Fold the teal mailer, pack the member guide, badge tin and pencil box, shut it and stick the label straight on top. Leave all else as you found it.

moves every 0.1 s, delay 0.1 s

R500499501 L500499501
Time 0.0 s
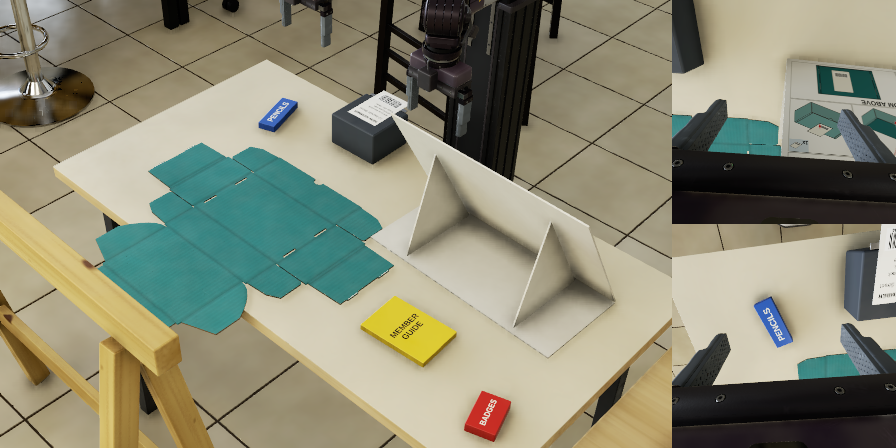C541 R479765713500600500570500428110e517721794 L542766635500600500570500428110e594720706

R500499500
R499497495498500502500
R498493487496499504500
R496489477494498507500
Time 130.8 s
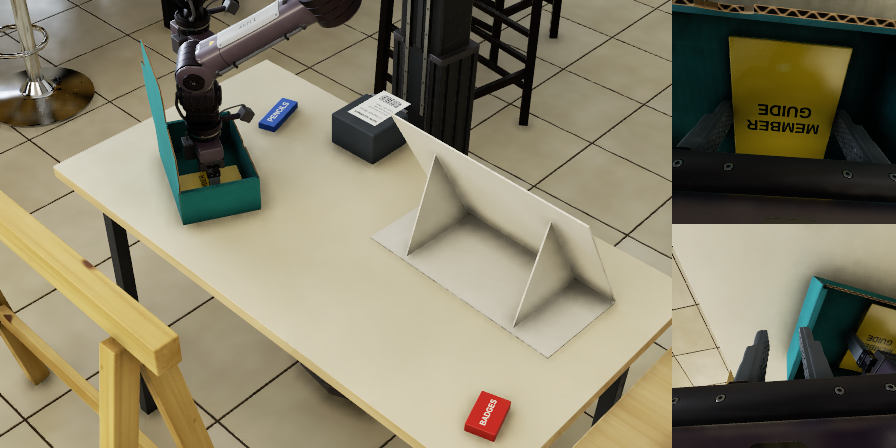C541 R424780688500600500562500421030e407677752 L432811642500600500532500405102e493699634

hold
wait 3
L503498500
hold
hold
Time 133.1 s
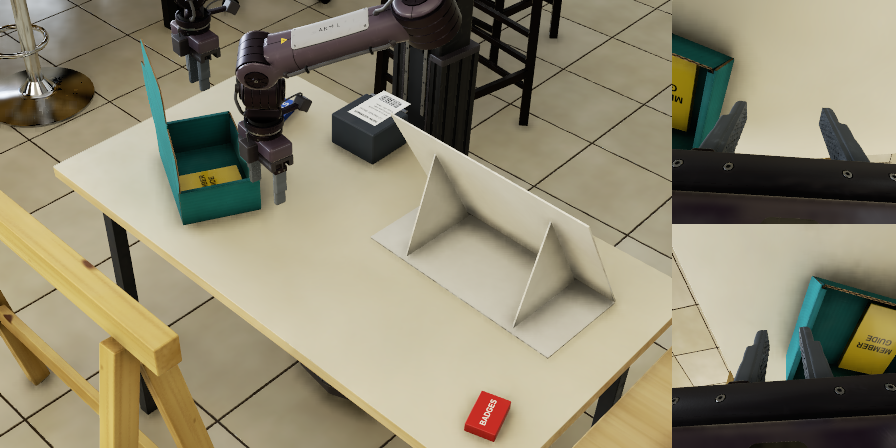C541 R424780688500600500562500421030e407677752 L468786602500600500562500422072e535686593

L543500455500489500500e537487490
L543501455500489500500
L542503456500488500500
L540506458500489500500
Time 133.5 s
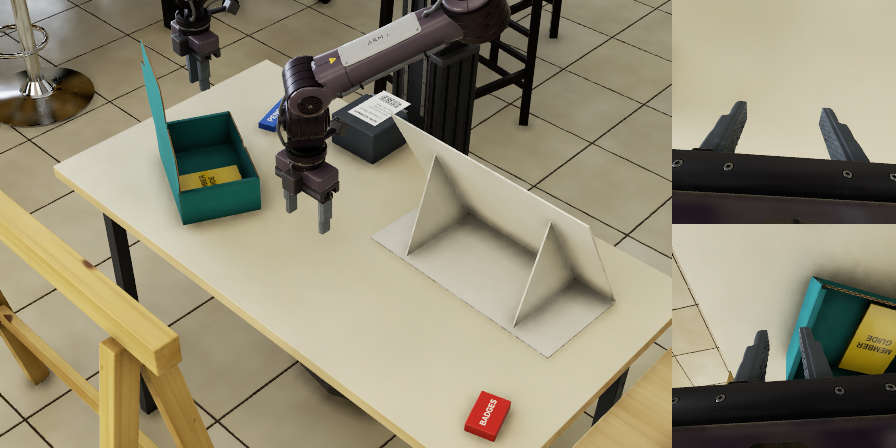C541 R424780688500600500562500421030e407677752 L487787582500600500575500434072e552681590

L539509460500490500500
L537512462500490500500
L536515463500489500500
L536517463500489500500e501503501
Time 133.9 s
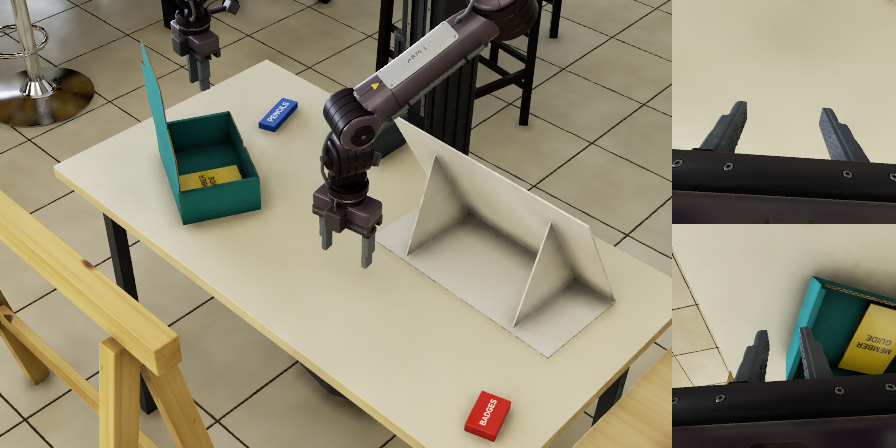C541 R424780688500600500562500421030e407677752 L501791566500600501584501445072e558680590

L535517464500490500500e496504501
L534515464499491500500
L533515466499491500500
L525511474499493500500
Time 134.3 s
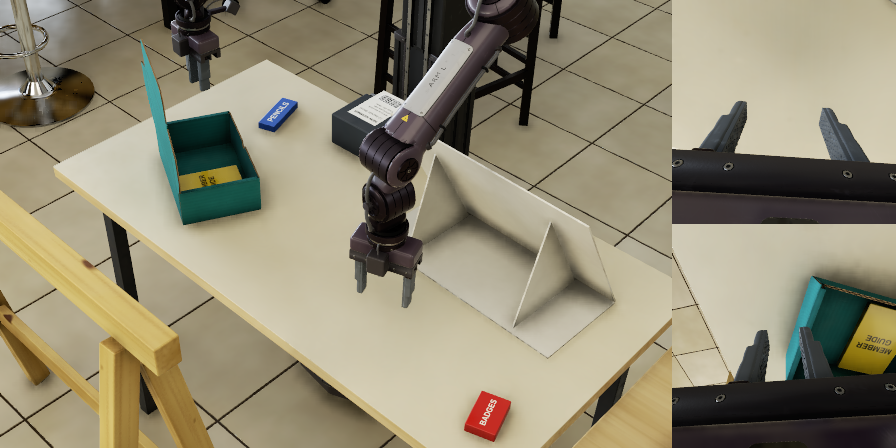C541 R424780688500600500562500421030e407677752 L517799549500600501591501458072e558682591

L517507484500495500500
L508503493
hold
hold
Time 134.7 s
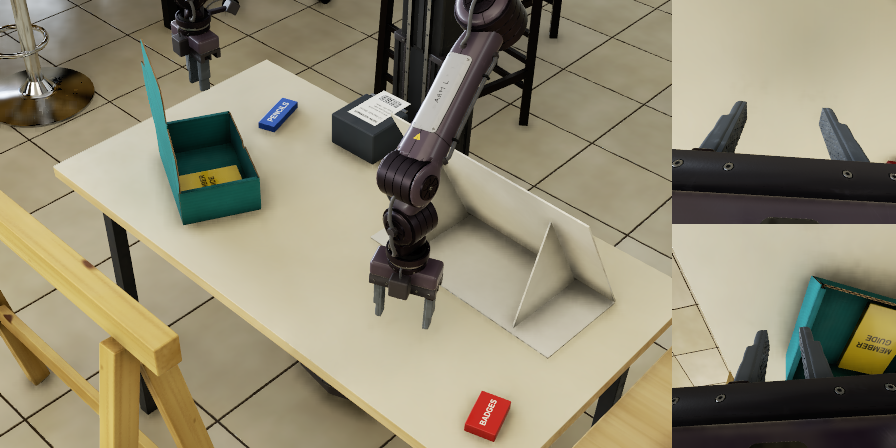C541 R424780688500600500562500421030e407677752 L523803542499600501593501464072e554686592

hold
L501498502
hold
B500502499
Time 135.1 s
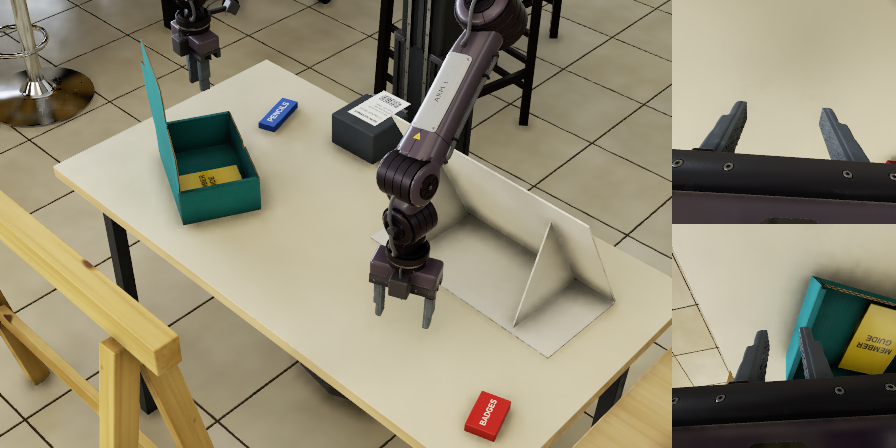C541 R424780688500600500562500421030e407677752 L523802542499600501593501464072e555686592

B498509498
B496519496
B495528494
B493536492
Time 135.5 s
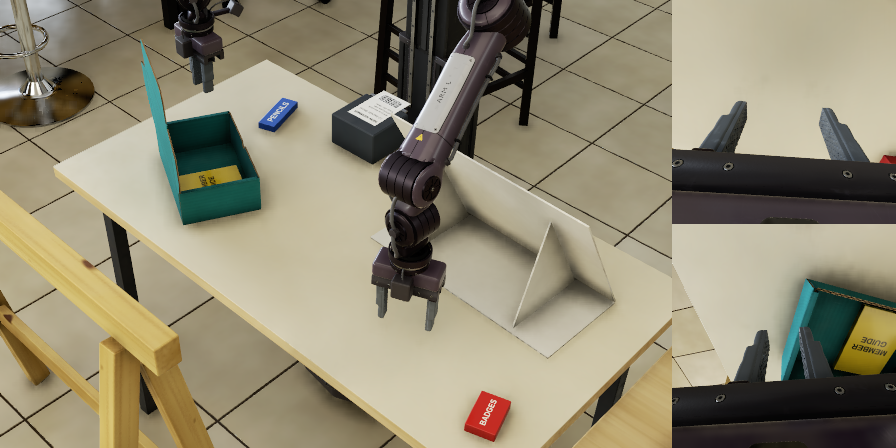C541 R429780685500600500561500421030e413677748 L526802538500600501593500463072e559686587

B492544490
B491549489
B490553488
B490555488
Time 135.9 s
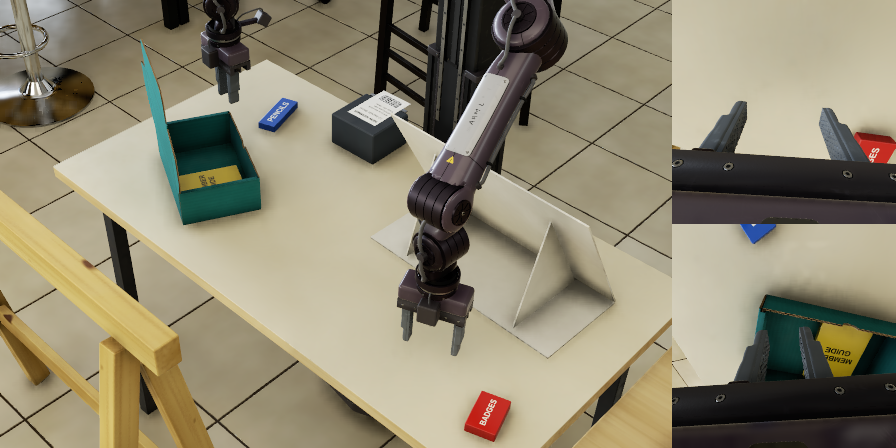C541 R445780673500600500558500419030e430677738 L537802523500600501592501460072e571686571

B490555488
B490554488
L500499502 B490551488
B491546489
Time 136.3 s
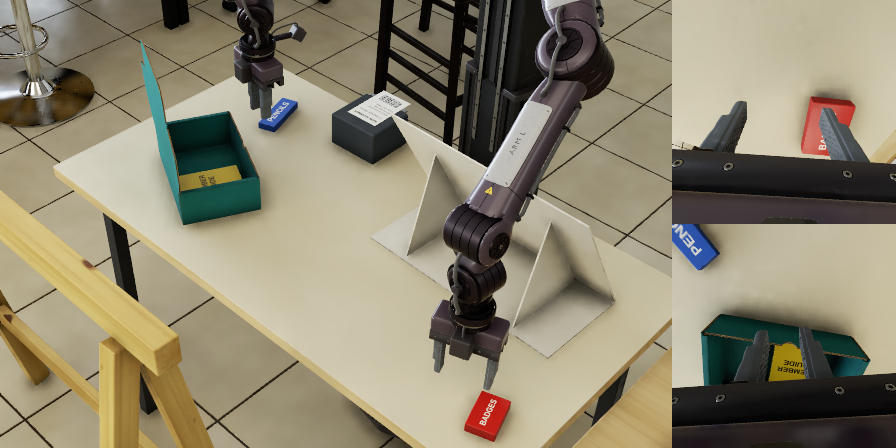C541 R461780659500600500555501417030e449677725 L548803506500600501590501457072e583686553

B493540491
B494533493
B495525494
B497515496
